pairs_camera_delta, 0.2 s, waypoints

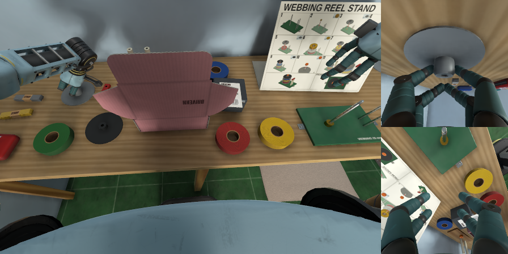R 418 -160 447, -17 38 91, -57 71 -41, 51, tips 18 -34 131, 19 33 131, -19 33 131, -19 -33 131. L -493 -162 633, -67 32 67, -8 87 -49, 30, tips 19 23 130, 19 -24 131, -19 -6 126, -19 6 126. Base. Camera 1305, 0 -49 -87

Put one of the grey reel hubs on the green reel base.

R: position x=+0 y=+0 z=+0 grip=+1 thumb thumb_x=+0 thumb_y=+0 thumb_z=+0 index index_x=+0 index_y=+0 index_z=+0 middle middle_x=+0 middle_y=+0 middle_z=+0 ring ring_x=+0 ring_y=+0 ring_z=+0 | L: position x=+2 y=-3 z=-7 rotation rx=+0.0 ry=+0.2 rz=+0.4 grip=-15 thumb thumb_x=+0 thumb_y=-20 thumb_z=-7 index index_x=+0 index_y=+31 index_z=-13 middle middle_x=+0 middle_y=+11 middle_z=-6 ring ring_x=+0 ring_y=-11 ring_z=-7 | base forward=+0 left=+0 turn_left=+0.0
